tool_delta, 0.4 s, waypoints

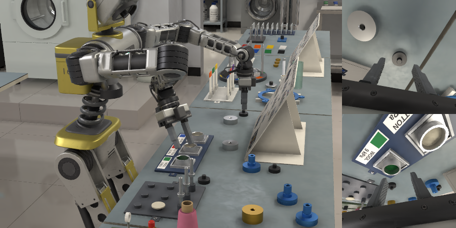R 26 671 1676, 33 87 -37, 73 2 68, 50. L 282 696 2151, 0 100 0, 7 0 100, 60. Base. Camera 1567, -1 32 95, 100 2 0

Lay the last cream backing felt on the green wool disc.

R425361550494531481500 L500500500 B500500500
